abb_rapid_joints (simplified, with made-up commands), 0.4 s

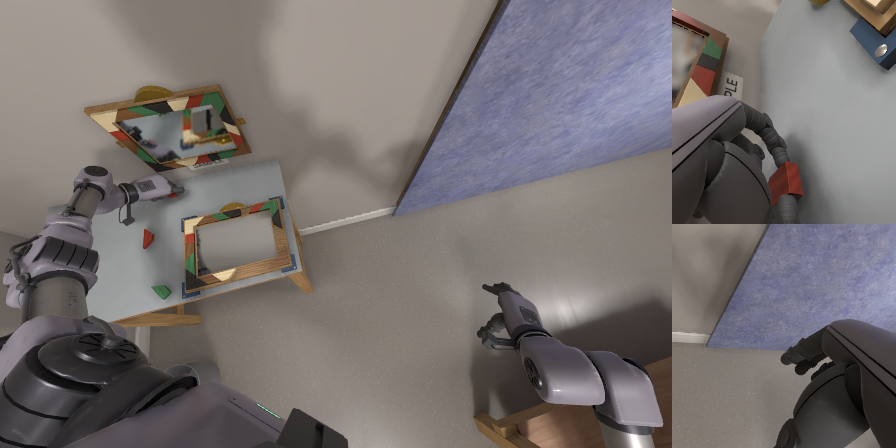R joints -7 56 128 -141 72 -148, 396 -305 140, 0 0 -100, 100 0 0, 96, tips 15 -12 123, 26 105 124, 5 106 125, -16 106 122, -40 102 103. L joints 3 63 39 121 -53 -117, 356 758 9, 32 30 -90, -80 60 -9, 12, tips 15 -26 108, 22 -63 110, 5 -44 64, -12 -41 57, -27 -39 52. Torso joints 528. Base. Head 25 67. Camera 213 24 757, 35 16 -92, 42 -91 0
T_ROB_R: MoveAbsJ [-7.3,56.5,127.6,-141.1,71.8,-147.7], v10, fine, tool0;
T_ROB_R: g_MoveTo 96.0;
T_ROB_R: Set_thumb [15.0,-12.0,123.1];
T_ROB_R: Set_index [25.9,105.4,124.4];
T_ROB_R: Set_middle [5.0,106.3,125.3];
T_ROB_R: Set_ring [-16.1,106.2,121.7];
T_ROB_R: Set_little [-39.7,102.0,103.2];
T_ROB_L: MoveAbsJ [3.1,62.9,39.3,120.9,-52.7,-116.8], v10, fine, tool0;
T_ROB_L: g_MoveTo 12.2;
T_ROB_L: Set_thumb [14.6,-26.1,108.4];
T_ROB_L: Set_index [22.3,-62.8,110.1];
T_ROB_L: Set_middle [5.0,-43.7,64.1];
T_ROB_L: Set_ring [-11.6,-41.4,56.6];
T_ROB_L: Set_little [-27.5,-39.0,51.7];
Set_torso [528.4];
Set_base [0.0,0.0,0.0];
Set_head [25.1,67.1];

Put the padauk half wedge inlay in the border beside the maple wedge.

T_ROB_R: MoveAbsJ [-7.3,56.6,127.5,-141.0,71.7,-147.6], v10, fine, tool0;
T_ROB_L: MoveAbsJ [-7.8,69.1,49.2,129.9,-47.6,-112.9], v150, fine, tool0;
T_ROB_L: g_MoveTo 0.0;
T_ROB_L: Set_thumb [16.3,-36.7,104.8];
T_ROB_L: Set_index [21.3,-50.9,104.2];
T_ROB_L: Set_middle [5.0,-44.6,62.4];
T_ROB_L: Set_ring [-11.5,-41.9,56.2];
T_ROB_L: Set_little [-27.4,-39.5,51.3];
Set_base [0.0,-0.1,0.0];
Set_head [25.0,67.0];
